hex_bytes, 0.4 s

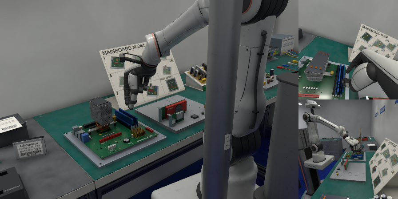R -95 440 1057, -19 98 -6, -35 -1 94, 8, tips 21 45 176, 22 88 178, 9 61 104, -14 58 92, -31 56 83. Base. Camera 534, -1 38 93, 100 4 0

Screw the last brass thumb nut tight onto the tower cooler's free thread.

6487F889D800800800F0B80080080080080080080180981480D7F37FF7FA7F280E800800800
